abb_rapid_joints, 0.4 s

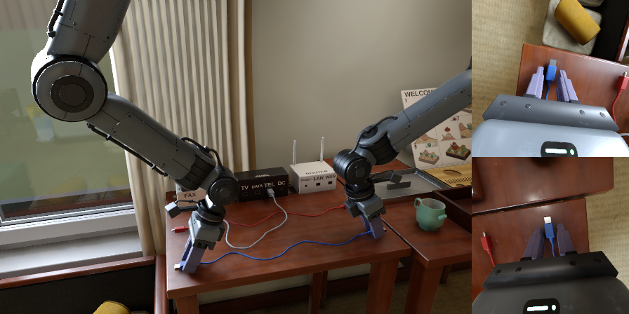R joints 5 28 -74 80 -21 -76 1, 166 -204 18, 1 -40 -91, -100 -3 0, 29. L joints 0 36 -70 84 -17 -73 -2, 149 281 19, -2 42 -91, 100 4 0, 29. Torso joints 672. Base. Camera -493 269 545, 91 -16 -39, -19 -98 -4
T_ROB_R: MoveAbsJ [4.9,27.7,-73.9,79.9,-21.2,-76.5,0.7], vmax, fine, tool0;
T_ROB_R: g_MoveTo 28.9;
T_ROB_L: MoveAbsJ [0.2,36.5,-69.7,83.8,-17.1,-72.7,-1.8], vmax, fine, tool0;
T_ROB_L: g_MoveTo 28.9;
Set_torso [671.9];
Set_base [0.0,0.0,0.0];

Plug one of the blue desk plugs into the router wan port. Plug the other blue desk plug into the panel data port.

T_ROB_R: MoveAbsJ [5.1,27.7,-74.3,79.9,-21.1,-76.4,0.6], vmax, fine, tool0;
T_ROB_R: g_MoveTo 3.0;
T_ROB_L: g_MoveTo 0.0;
Set_base [-0.1,0.0,0.0];
